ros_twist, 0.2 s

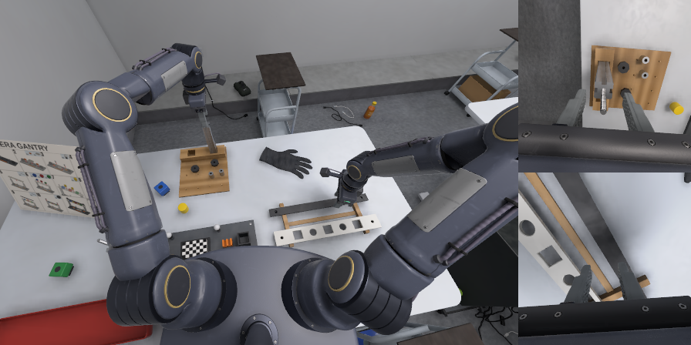R 361 -288 88, 0 0 -100, 97 -26 0, 36. L 627 206 237, -1 0 -100, -99 -14 1, 50. Base. Head 0 58. Camera 43 0 786, 53 0 -85, 0 -100 0

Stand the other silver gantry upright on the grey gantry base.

right_twist: {linear: {x: 0.000, y: 0.000, z: 0.000}, angular: {x: 0.00, y: 0.00, z: 0.00}}
right_gripper: {position: 0.036}
left_twist: {linear: {x: 0.001, y: -0.002, z: -0.009}, angular: {x: 0.00, y: 0.00, z: 0.00}}
left_gripper: {position: 0.050}
cmd_vel: {linear: {x: 0.000, y: 0.000}, angular: {z: 0.00}}
head: {pan: 0.00, tilt: 0.00}
